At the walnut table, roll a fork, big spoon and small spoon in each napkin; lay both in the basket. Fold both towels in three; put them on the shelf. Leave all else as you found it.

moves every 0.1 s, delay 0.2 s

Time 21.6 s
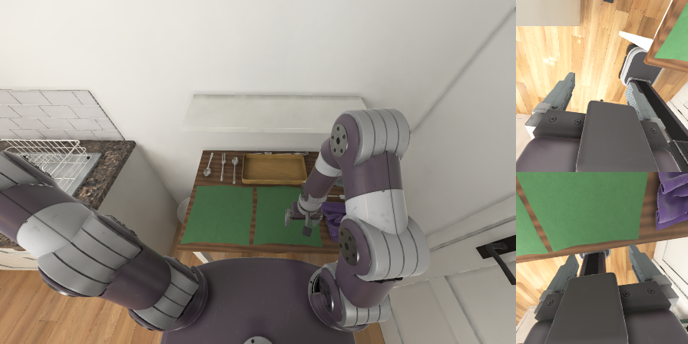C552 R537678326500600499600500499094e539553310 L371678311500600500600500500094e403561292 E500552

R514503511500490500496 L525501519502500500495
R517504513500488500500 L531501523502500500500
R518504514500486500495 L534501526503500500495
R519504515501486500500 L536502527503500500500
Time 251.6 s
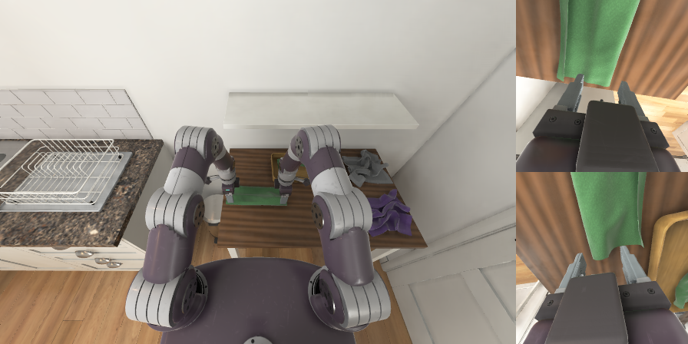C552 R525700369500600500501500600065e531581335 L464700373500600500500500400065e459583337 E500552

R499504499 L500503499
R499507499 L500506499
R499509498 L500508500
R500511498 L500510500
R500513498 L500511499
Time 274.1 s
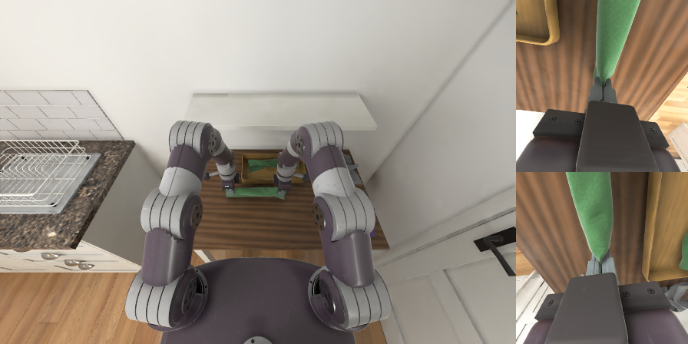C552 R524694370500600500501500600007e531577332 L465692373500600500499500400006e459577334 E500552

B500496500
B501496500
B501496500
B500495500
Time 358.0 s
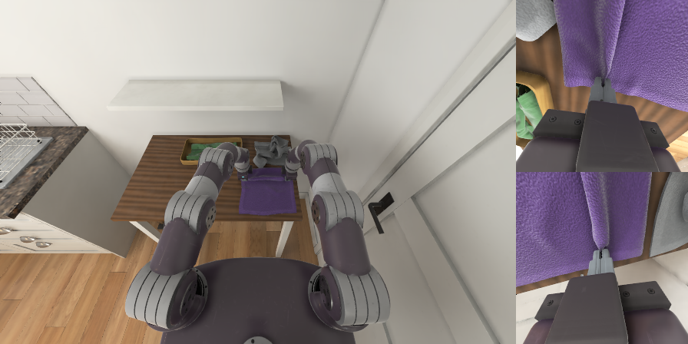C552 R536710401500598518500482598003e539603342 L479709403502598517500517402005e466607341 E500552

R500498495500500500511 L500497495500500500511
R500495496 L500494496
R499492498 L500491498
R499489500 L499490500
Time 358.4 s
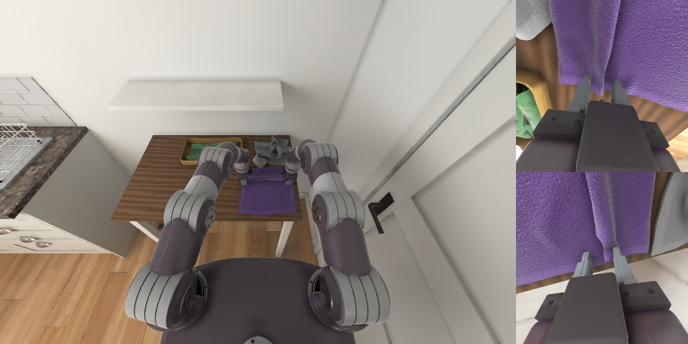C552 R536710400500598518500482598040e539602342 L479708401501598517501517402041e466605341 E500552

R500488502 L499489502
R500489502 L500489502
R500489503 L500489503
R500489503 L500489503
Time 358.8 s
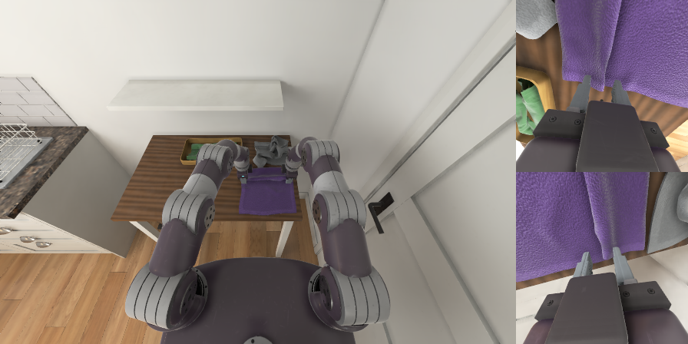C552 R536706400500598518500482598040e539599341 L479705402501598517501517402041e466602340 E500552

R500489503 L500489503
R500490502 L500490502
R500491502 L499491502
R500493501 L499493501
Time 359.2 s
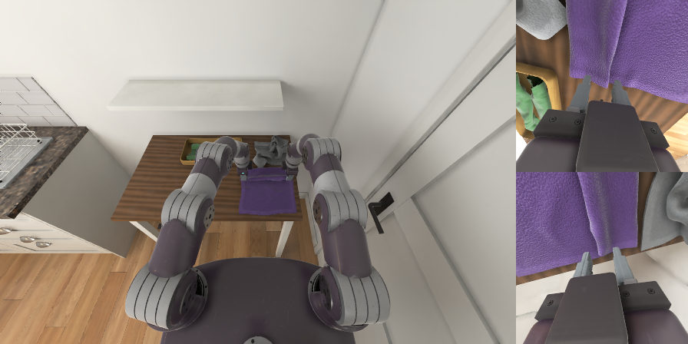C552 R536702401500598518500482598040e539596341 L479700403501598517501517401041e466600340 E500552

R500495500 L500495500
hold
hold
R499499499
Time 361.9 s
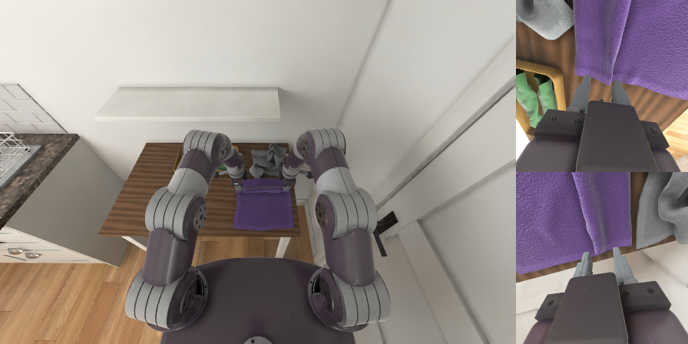C552 R531699383500598518501482598040e535583335 L473698385502598518500518402041e464585334 E500552

R496500487 L497499487 B513496501
R497499487 L497499487 B512497500
R497499487 L497499488 B511497500
R496499489 L497499489 B510497500
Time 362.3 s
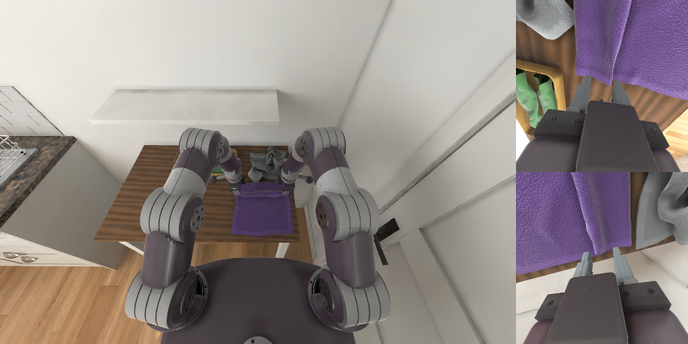C552 R529699377500598518501482598040e533581333 L471697379501598518500518402041e463582333 E500552

R497499491 L497499490 B509497500
R498499492 L498499493 B507498500
R499499494500500501500 L499499494 B505499501
R499499495 L499499495 B504499501
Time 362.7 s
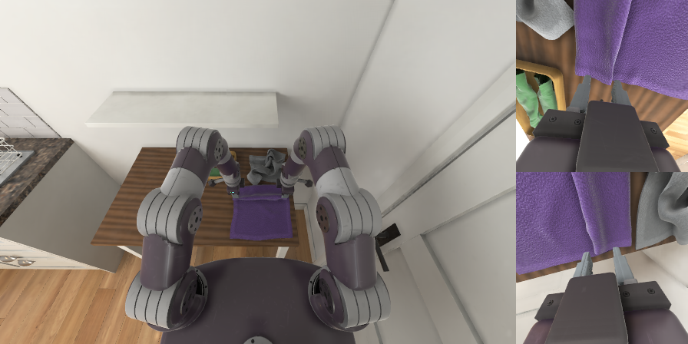C552 R528699373500598518501482598040e533579332 L470697375502598518500518402041e463580332 E500552

R499499496 L499499496
hold
hold
R500500502499500500500 L501500502499500500500
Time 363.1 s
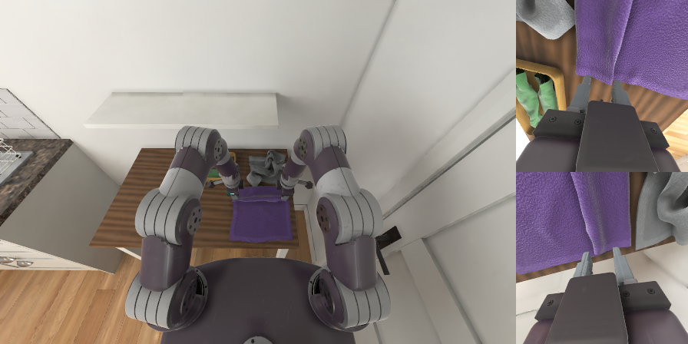C552 R527699371500598518501482598040e533579331 L470697373501598518500518402041e463579331 E500552

R499503506497500500500 L501503505497500500500
R498506511495500500500 L502505510495500500500
R498507516494500500503 L504507514494500501503
R498508519492500499500 L505508517492500501500
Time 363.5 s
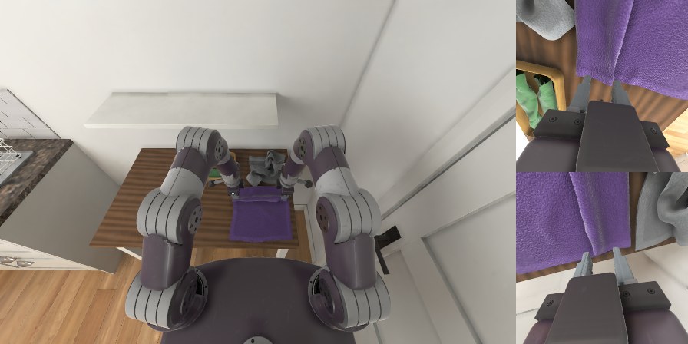C552 R527699373500599515501485599040e532580333 L470698375501599515500515401041e463581333 E500552

R498508521491500499500 L505509518491500501503
R497508520492500500500 L505508517492500500500
R497507516493500500500 L504507515494500500500
R498505511495500500500 L503505510495500500500
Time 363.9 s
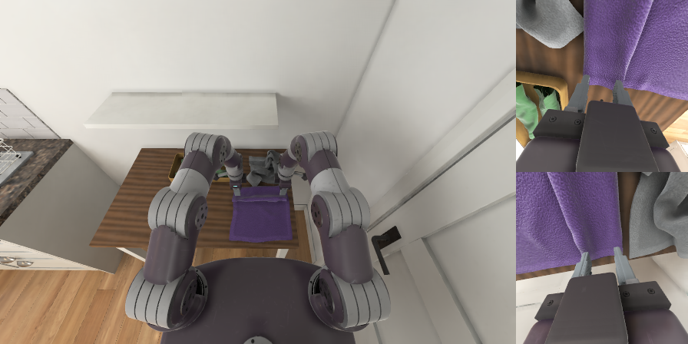C552 R526703381500600503501497600043e532589338 L472702382500600503500503400045e464590337 E500552

R499503507497500500503 L502503505497500500500
R500501503 L501500502
L500499500500500500500
hold
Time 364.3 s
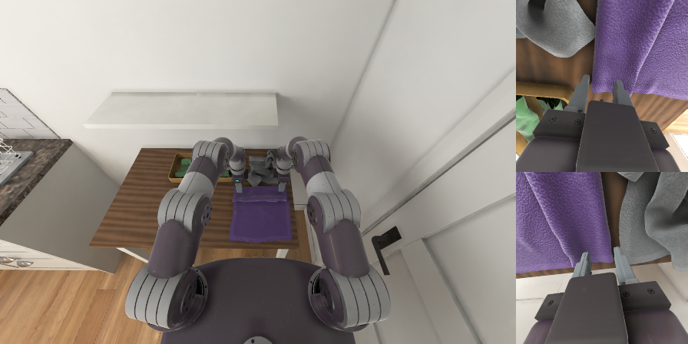C552 R525706386500600494501506600046e532599340 L474705387500600495499495400045e464599340 E500552

hold
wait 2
R500501499 L500502499
R500505498499500500500 L500505499499500500500
R500509498 L500509499
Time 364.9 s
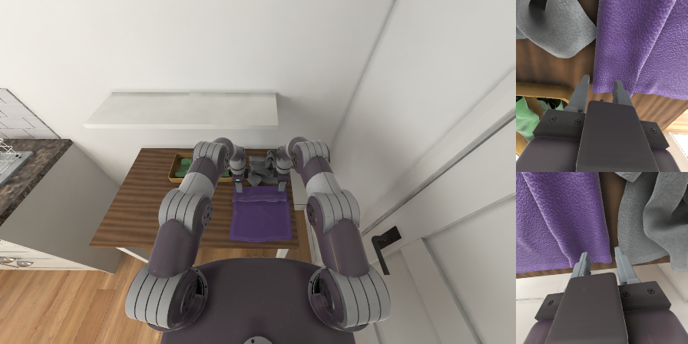C552 R525706387500600495501505600046e532599341 L474705387500600495499495400045e464600340 E500552

R500512498498500500500 L500512499498500500500
R500511497 L500511499
R501507497499500500500 L500507499499500500500
R500502499 L500502498
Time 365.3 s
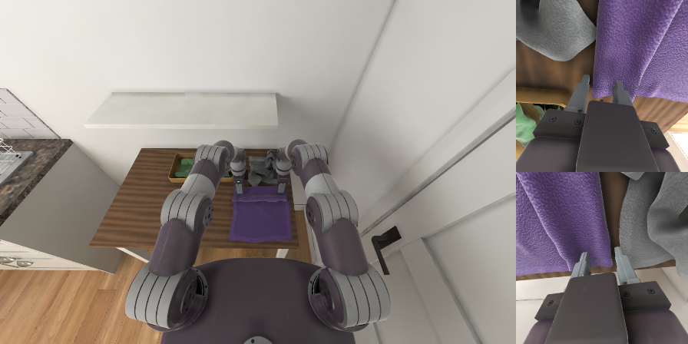C552 R525710387500600493501507600046e532604342 L474709387500600492499492400045e464604341 E500552

R500500499 L500500498
hold
hold
hold
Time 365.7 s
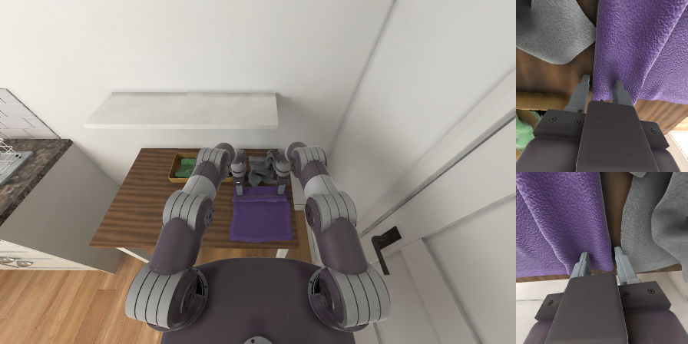C552 R525712386500600492501508600046e532606342 L474711387500600491499491400045e464607342 E500552

R500500499 L500500499
R500501498 L500501499
L500501499
R500501499 L499501499
hold
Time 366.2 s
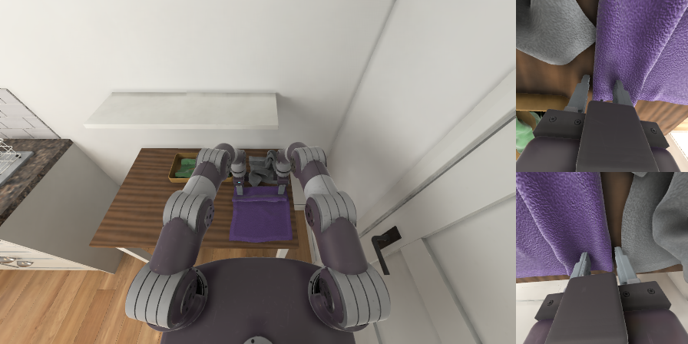C552 R525713386500600492501508600046e532606342 L474712387500600491499491400045e464607342 E500552

R500500499500500500495 L500500499500500500496
hold
R500500499 L500500499
hold
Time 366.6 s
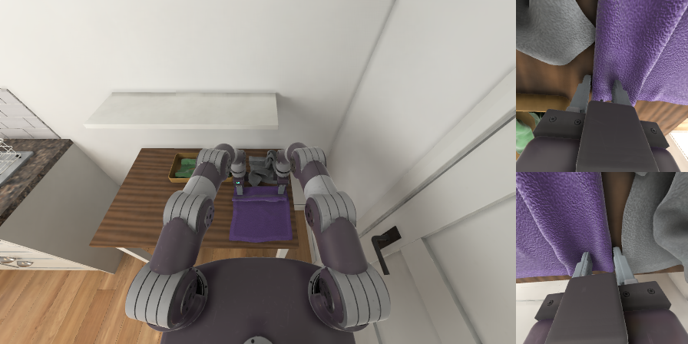C552 R525713386500600491501509600041e532607342 L474712387500600491499491400041e464608342 E500552

R500501499 L500501499
hold
R500500499
hold
hold
R500501499
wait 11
L500501499
hold
hold
hold
hold
hold
hold
L500500499
hold
L500501499
hold
hold
hold
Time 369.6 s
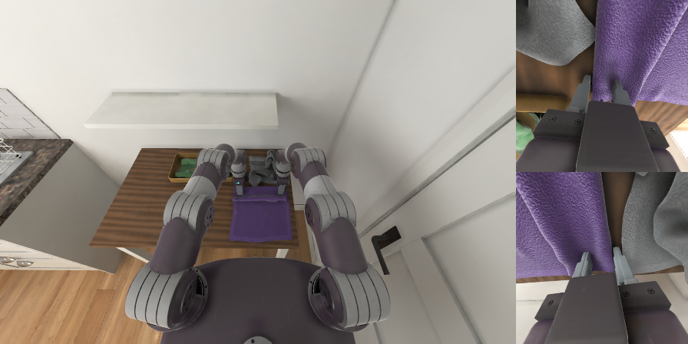C552 R525713387500600491501509600041e532607342 L474712387500600491499491400041e464608342 E500552

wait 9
R500501499
hold
hold
hold
hold
hold
hold
R500501499500500500496 L500500499501500500496
hold
L500501499
R500500499501500500497
hold
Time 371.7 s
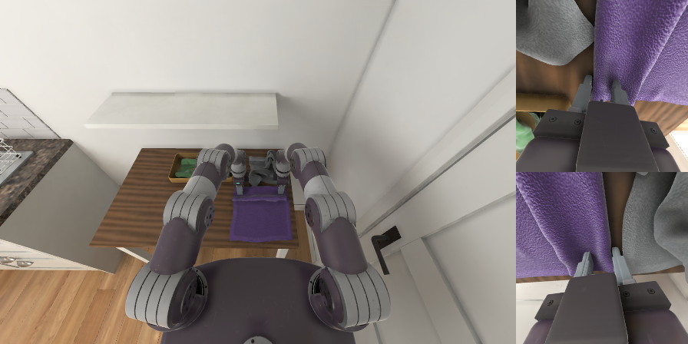C552 R525713387500600491501509600037e532607342 L474712387500600492499492400037e464608342 E500552

R500501500
R500501500500500500497 L500501499500500500496
hold
L500500500500500500497
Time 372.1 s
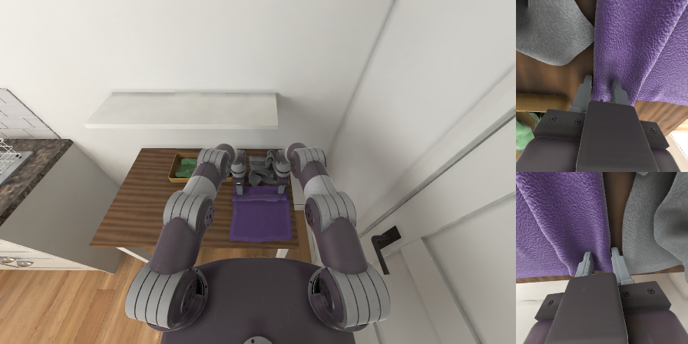C552 R525713387500600491501509600032e532607342 L474712387500600491499491400035e464608342 E500552

hold
R500501499501500500497 L500501499501500500497
hold
R500500499500500500497
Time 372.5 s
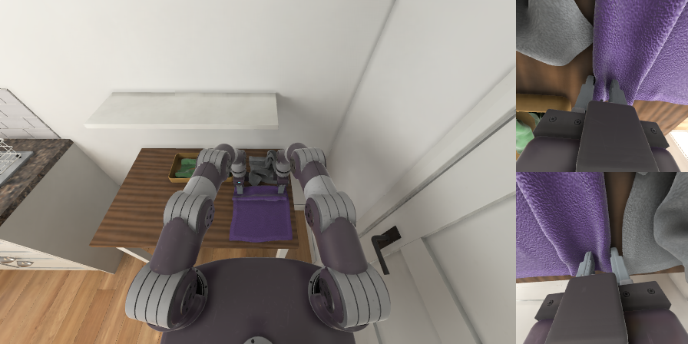C552 R525713387500600491501509600029e532607342 L474712387500600491499491400028e464608342 E500552

hold
R500501500501500500497 L500501499500500500497
hold
hold
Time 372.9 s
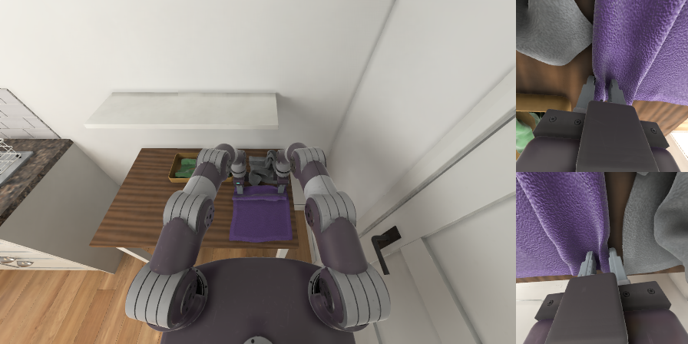C552 R525713386500600491501509600025e532607342 L474712387500600491499491400025e464608342 E500552

hold
R500501500500501500496 L500501499500500500495
hold
hold
L499501499
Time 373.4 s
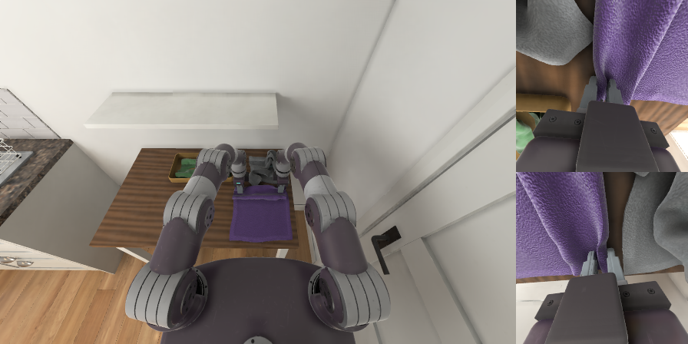C552 R525713387500600491501509600021e532607342 L474712387500600491499491400021e464608342 E500552

R500500499500500500495 L499501499500500500495
hold
L500501499
R501501499
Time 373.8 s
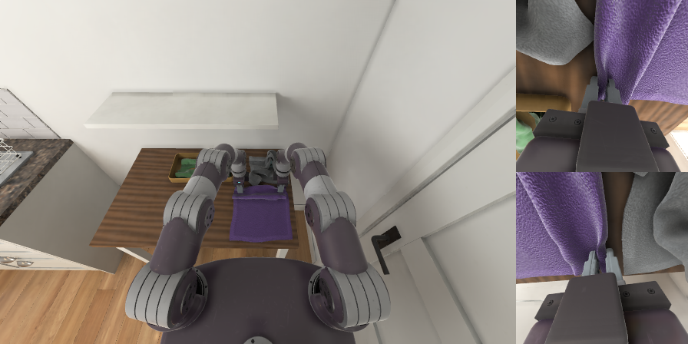C552 R525713387500600491501509600017e532607342 L474712387500600491499491400017e464608342 E500552

R501501499501500500495 L499501498501500500495
hold
hold
hold
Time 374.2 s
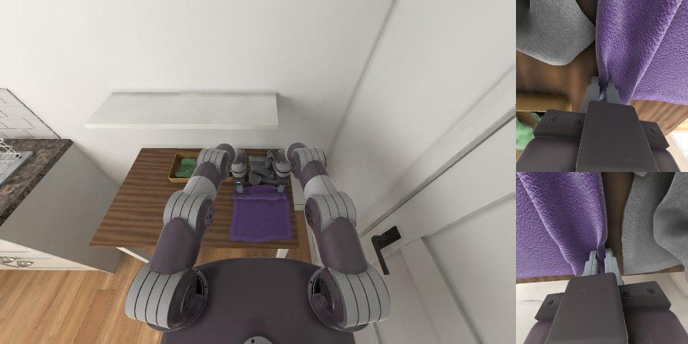C552 R525713387500600491501509600015e533607342 L474712387500600492499492400014e464608342 E500552

R500501499500500500494 L499501498499500500495
hold
hold
hold
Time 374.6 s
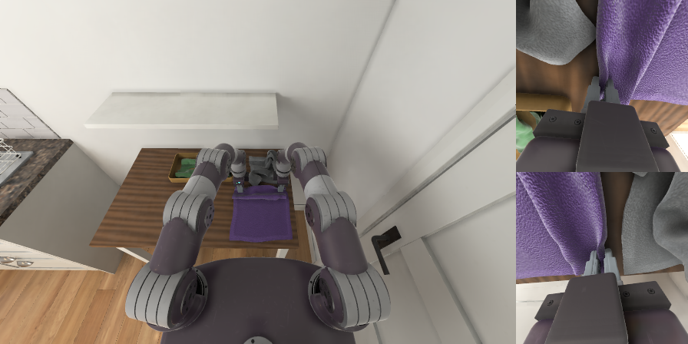C552 R525713387500600491501509600013e532607342 L474711387500600492499492400013e464607342 E500552

R501500499500500500495 L500501498500500500495
hold
R500501499
hold
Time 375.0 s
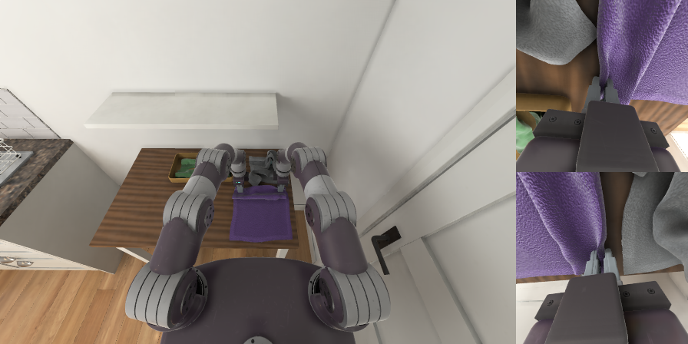C552 R525713387499600491501509600012e533607342 L474711387500600492499492400011e464608342 E500552

L499501498500500500495
hold
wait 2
L499501499500501501496
hold
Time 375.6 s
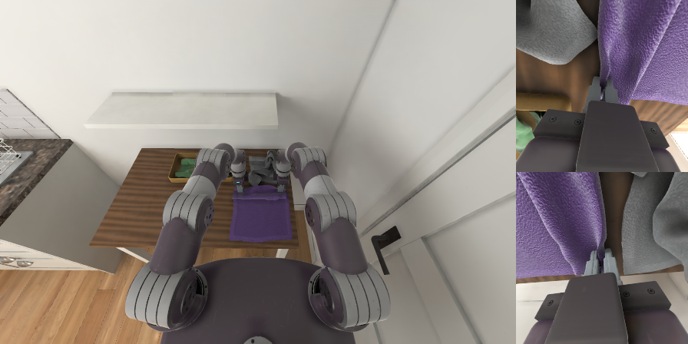C552 R525713387499600491501509600012e532607342 L474711387501600492499492400010e464607342 E500552

L499502498500500500500
hold
hold
R500498498 L499498498
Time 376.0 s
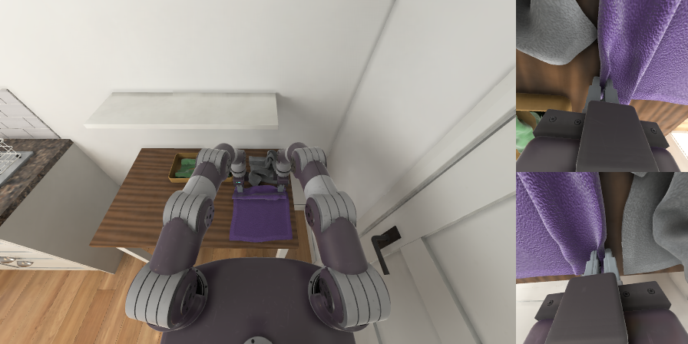C552 R525713387499600491501509600012e532607342 L474711387500600492499492400010e464607342 E500552

R500495496501500499500 L499495497
R500490494501499499492 L500490495501500501500
R500484492501499499500 L500485493
R500480491502500499500 L500481492502500501497
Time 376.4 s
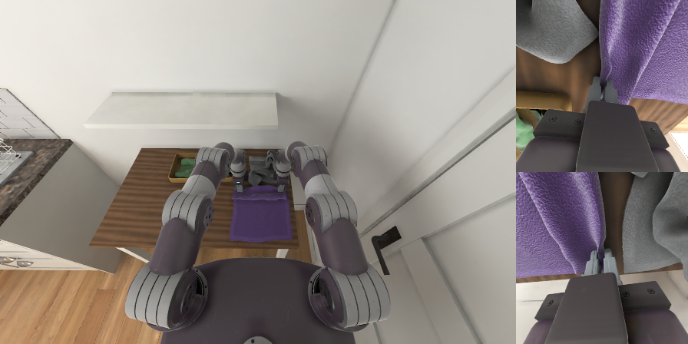C552 R525711385500600492501508600012e532605341 L474710387500600492499492400009e464606341 E500552

R499480489502500500500 L500480491502500501497
R499480488502500500500 L500480489502500500497
R500480488502500500500 L500480488502500500497
R500481487502500500500 L500481487502501500497
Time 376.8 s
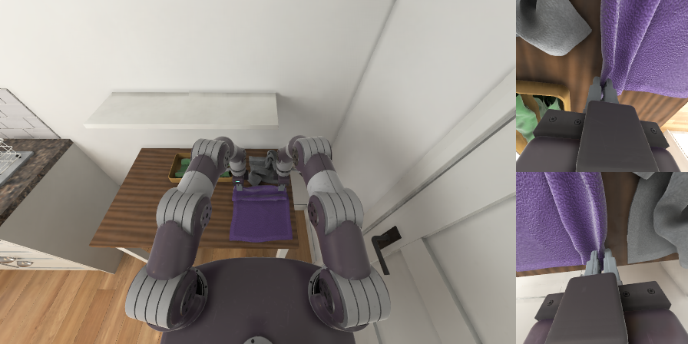C552 R525703382501600495501505600010e532595339 L474702383499600495499495400009e465596339 E500552

R500482486502500500500 L500481486502501500497
R500482484502500500500 L500482485501500499497
R499482484 L500483485501500499497
R499484483 L499484483501500500497
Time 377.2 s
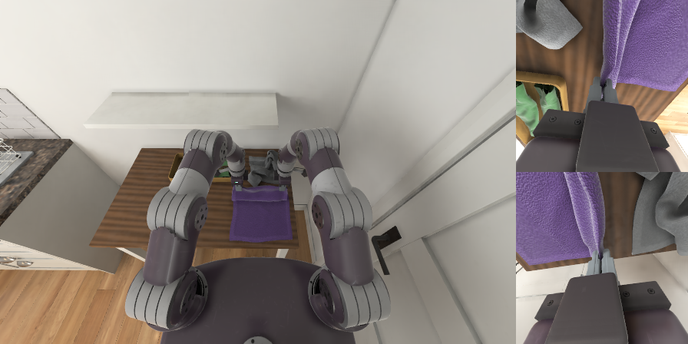C552 R525695376501600499501501600007e532584335 L474694378499600499499499400008e465585335 E500552

R500485483500500500500 L500484482
R500486482 L500485482
R500487481 L500487481
R500489480 L500489479500500500497
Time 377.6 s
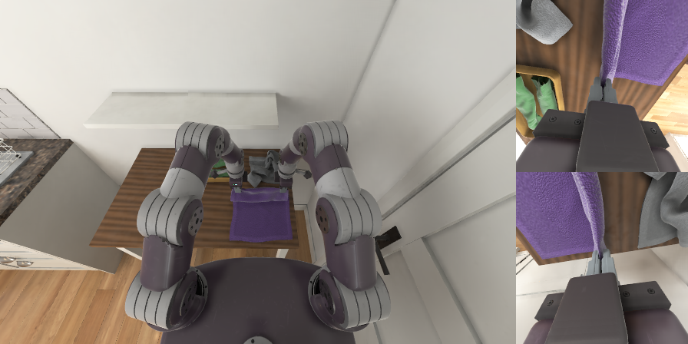C552 R525689369501600500501500600007e532575330 L474687371500600500499500400007e464576330 E500552

R500491478500500500500 L500491479
R500494478 L499494478
R499496478 L500496477
R499498477 L500498477
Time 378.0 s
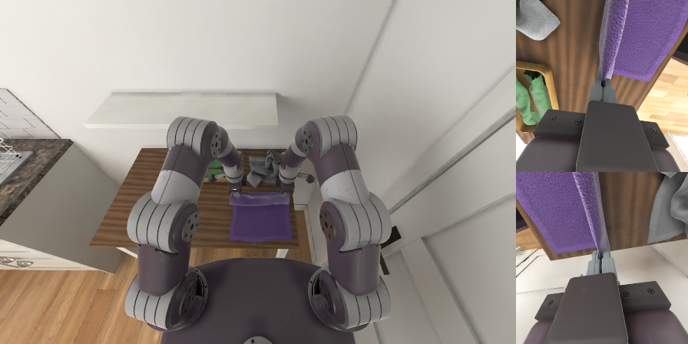C552 R525684361501600500500500600007e532568325 L474683363500600501499501400006e464569325 E500552

R500499478 L499499477
R500500479 L500500479
R500502481 L500501482
R500501487 L500501487
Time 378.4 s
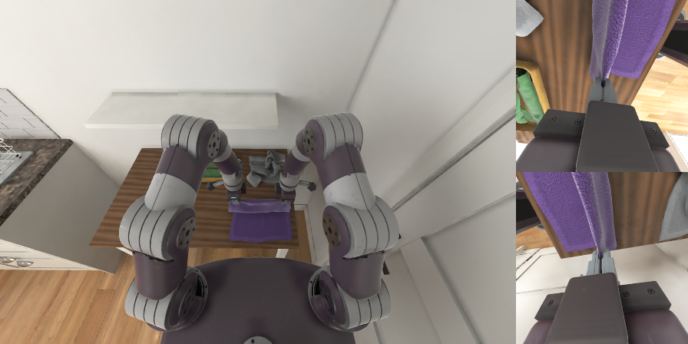C552 R525684351501600500500500600007e531564321 L474683353500600500499500400006e465565321 E500552

R500501491 L500501491
R500500495 L500500494
hold
hold
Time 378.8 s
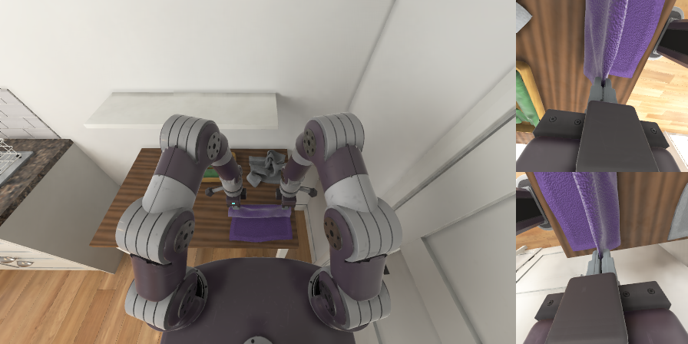C552 R525685346501600500501500600007e531563320 L474684348500600500499500400006e465563319 E500552

hold
hold
hold
hold
hold
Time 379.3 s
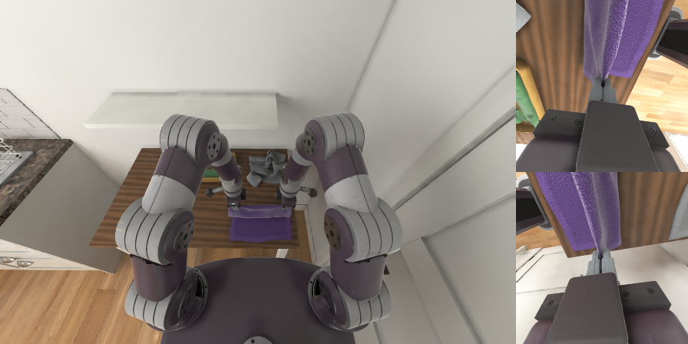C552 R525685346501600500500500600007e531563320 L474683348500600500499500400006e465563319 E500552

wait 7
R499501497 L500501497
R499503495 L500503495
R500505492 L500505492
R500506490 L499507489
